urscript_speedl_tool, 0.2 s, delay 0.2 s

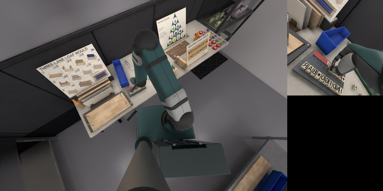R -93 825 440, -1 100 -1, -53 0 85, 4, tips 15 33 124, 16 60 125, 7 45 63. Base. Head -3 68. Camera 893, 0 93 37, 100 0 0

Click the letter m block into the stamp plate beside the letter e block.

speedl(in_tool([0.002, 0.003, 0.001, 0.00, 0.00, 0.00]), a=5)
rq_move(255)
set_thumb([0.000, 0.000, 0.000])
set_index([0.000, 0.000, 0.000])
set_middle([0.000, 0.000, 0.000])
set_base([0.000, 0.000, 0.00])
set_head([0.00, 0.00])
